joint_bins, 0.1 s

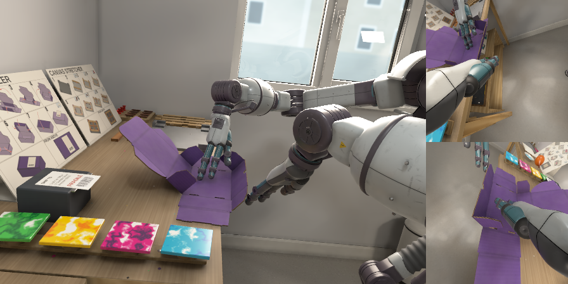R joints 96 43 -65 96 83 -75 -23, 745 -137 855, -8 -18 -98, 33 92 -19, 35, tips 73 128 92, 38 177 119, 6 190 125. L joints 86 64 -58 120 82 -73 -12, 598 244 869, -10 20 -98, -44 87 22, 35, tips 72 -128 91, 38 -177 119, 6 -189 126. Torso joints 380. Base. Camera 798 867 1227, -2 -96 -28, -99 -1 10

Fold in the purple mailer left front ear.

128 128 128 128 128 128 128 43 128 128 128 128 128 128 128 128 128 131 125 129 121 131 125 120 75 128 128 128 128 128 128 128 128 128 128 128 128 128
